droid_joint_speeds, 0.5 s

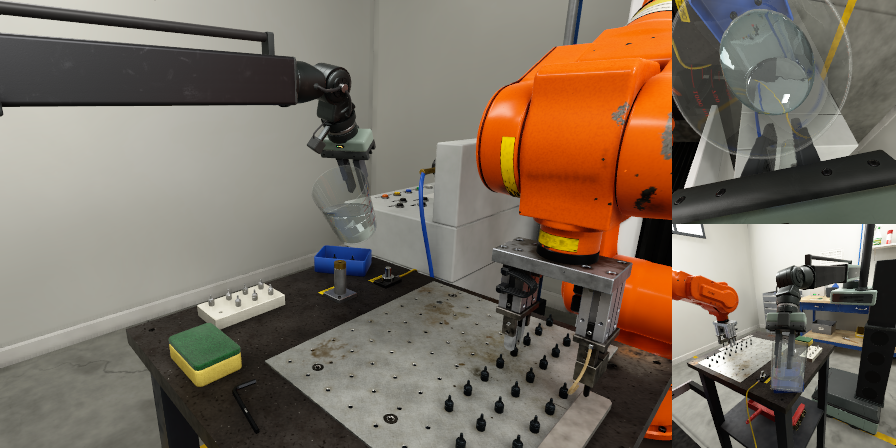R joints -89 376 12 -61 -24, 18 1022 158, -18 49 -85, -94 -34 0, 22. Torso joints 777. Camera 681 358 339, -71 64 -28, 67 74 -1

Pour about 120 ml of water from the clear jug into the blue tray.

[0.00, 0.001, -0.01, -0.02, 0.00, 1.00, 0.004]
